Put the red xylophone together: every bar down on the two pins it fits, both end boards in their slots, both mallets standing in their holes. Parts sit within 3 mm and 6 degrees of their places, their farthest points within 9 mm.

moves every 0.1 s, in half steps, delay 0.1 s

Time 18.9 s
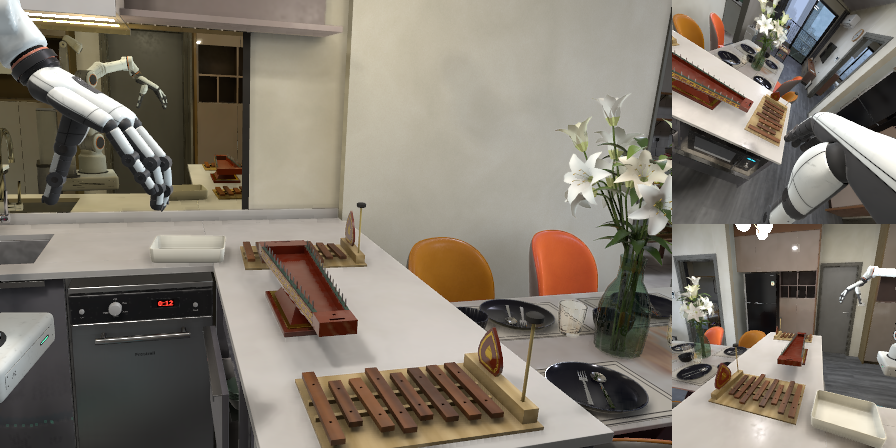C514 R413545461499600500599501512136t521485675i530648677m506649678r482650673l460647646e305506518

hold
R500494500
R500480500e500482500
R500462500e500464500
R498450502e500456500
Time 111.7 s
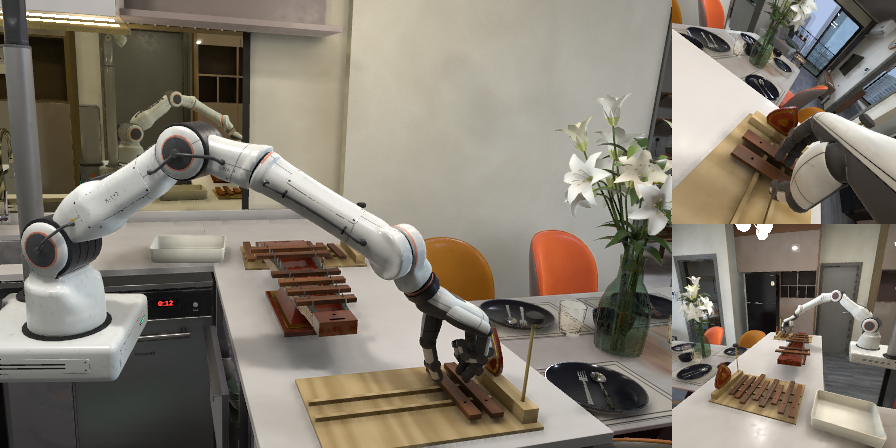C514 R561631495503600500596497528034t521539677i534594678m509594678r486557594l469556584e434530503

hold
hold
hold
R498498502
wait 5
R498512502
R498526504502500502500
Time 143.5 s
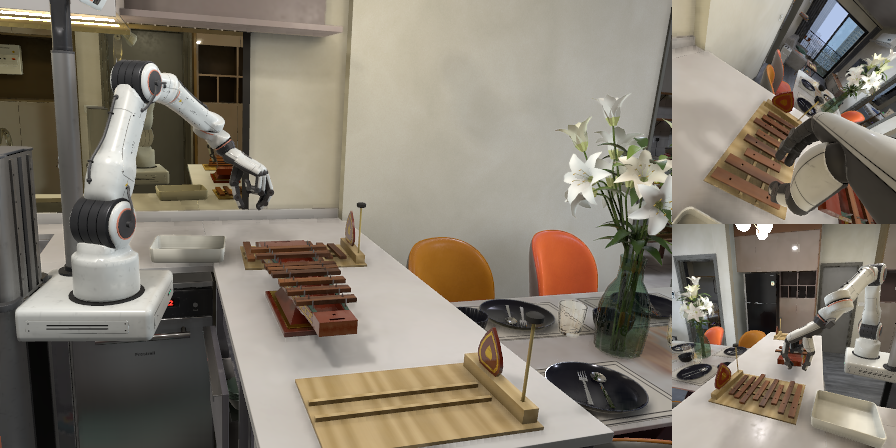C514 R429599710500600500598500518038t521537676i533596679m509596678r486557594l470555585e375502603

R494478495500496498500t501506499i500495499m500497499r500500498l501500499
R493514493500494496500t500499500i500501500m500499500r500499500l501500500
R491568493500490496500t501505499i500498500m500497499r500500499l500500499
R492598495500492496500t500499501i500502501m500500501r500500501l500500501
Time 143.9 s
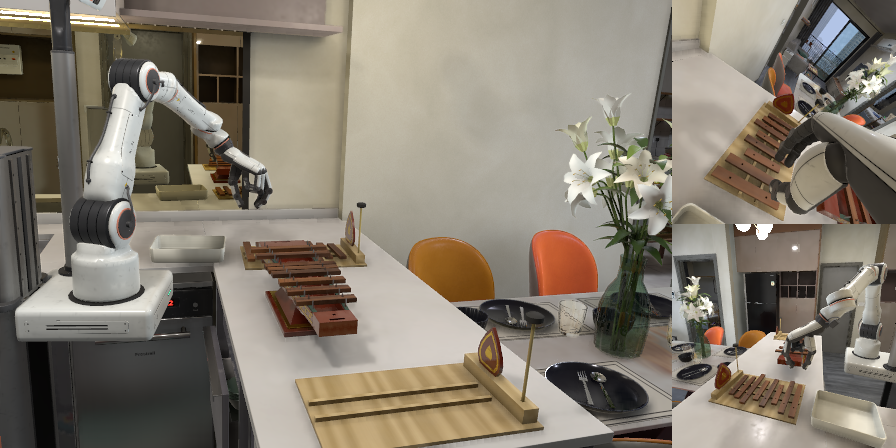C514 R428600710502600500598498521034t521539676i533593678m509594678r486557593l470555584e375501601

R494600495500496498500t500503500i500499500m500499500r500500499l500501500
R496596496502498498500t500507499i500496499m500496499r500501496l501501497
R498590496t500499500i500501500m500501500r500500501l501500500
R498570496r500500502l500499501
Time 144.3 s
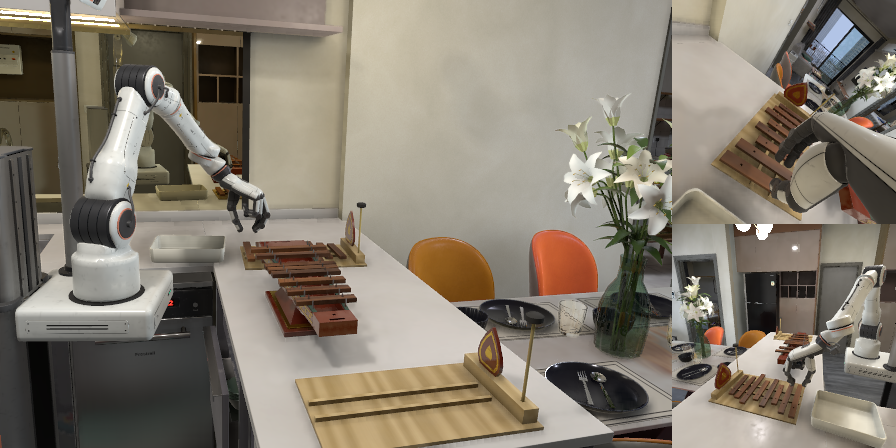C514 R427619709503600500597497525029t522542676i533592678m509593677r486557592l470556583e376504607

R500548498i500503501m500503501
R500522498
hold
hold
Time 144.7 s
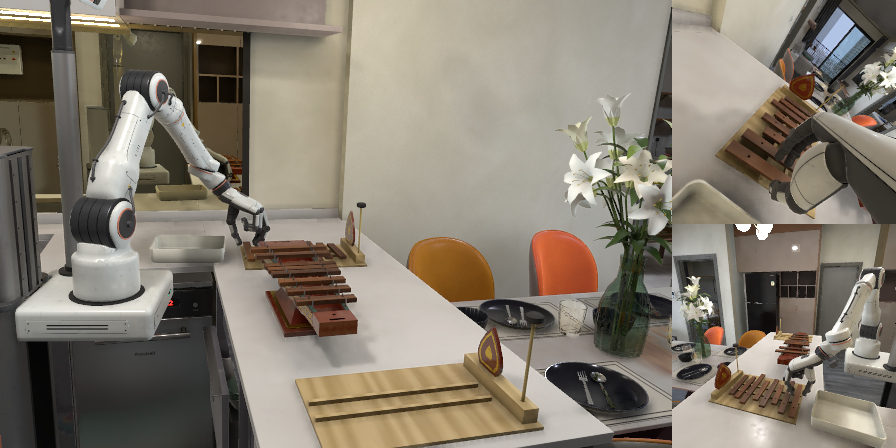C514 R427631709503600500597497525034t521539676i533594678m509594678r486557594l470555584e377507612

hold
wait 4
R500516498500498500500
R502530498
R502532496
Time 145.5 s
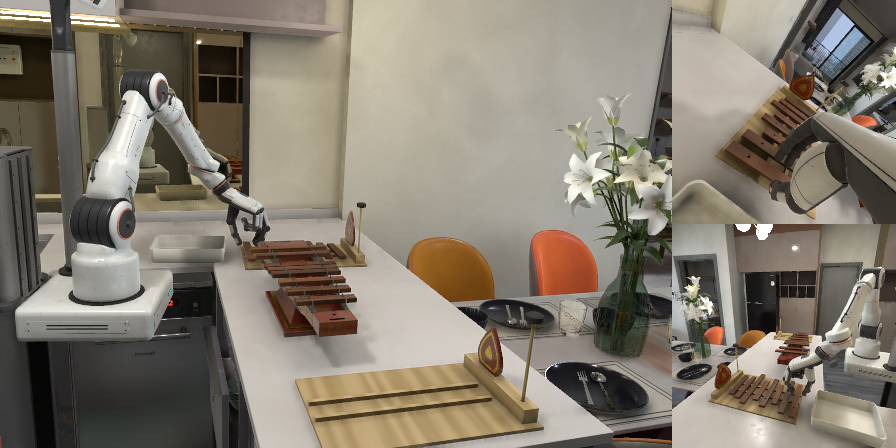C514 R427631709504600501597496525034t521539676i533594678m509594678r486557594l470555584e377508613

R500520496
R490508495
R484500494
R483498494
